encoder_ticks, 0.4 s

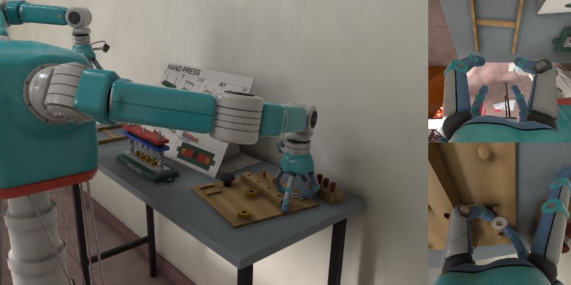R joints 64 62 -69 71 -92 77 -95, 539 -423 6, 1 1 -100, 44 -90 0, 26, tips 0 -20 111, 96 0 109, 0 19 110, -96 0 109. L joints 110 100 -95 129 -69 85 2, 333 368 219, 0 -1 -100, 70 -71 0, 67, tips 0 40 123, 40 0 123, 0 -40 123, -41 0 123. Torso joints 397. Base. Camera -266 -1102 506, 59 74 -32, 78 -62 -1
2778,2757,1263,2856,1000,2922,971,26,0,-20,111,96,0,109,0,19,110,-96,0,109,3295,3187,964,3510,1263,3017,2068,67,0,40,123,40,0,123,0,-40,123,-41,0,123,397,0,0,2048

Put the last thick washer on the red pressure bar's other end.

2774,2755,1261,2852,998,2919,968,7,0,-15,111,97,0,108,0,14,111,-96,0,109,3296,3185,964,3509,1264,3017,2068,67,0,40,123,41,0,123,0,-40,123,-41,0,123,396,0,0,2048
